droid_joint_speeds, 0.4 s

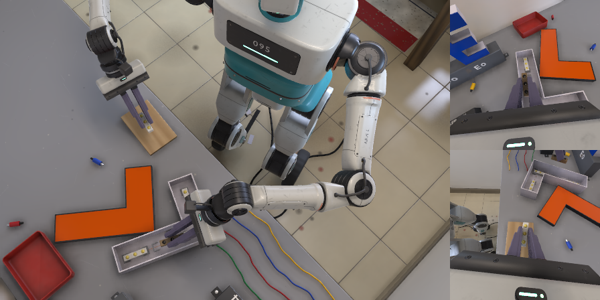R joints 28 76 -21 128 -83 71 -21, 398 -223 93, 25 52 -81, 90 -44 0, 15. L joints 69 26 -60 87 -120 68 13, 639 29 100, 51 -43 -75, -65 -76 0, 15. Torso joints 355. Base. Camera 737 238 1222, -31 -18 -93, -51 86 0

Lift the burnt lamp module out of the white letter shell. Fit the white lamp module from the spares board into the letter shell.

[0.48, -0.60, -0.37, 0.05, -0.81, 0.30, 1.14, 1.00, -0.27, 0.75, 0.32, 0.46, 0.62, -0.19, -0.66, 1.00, 0.001, 0.000, 0.000, 0.000]
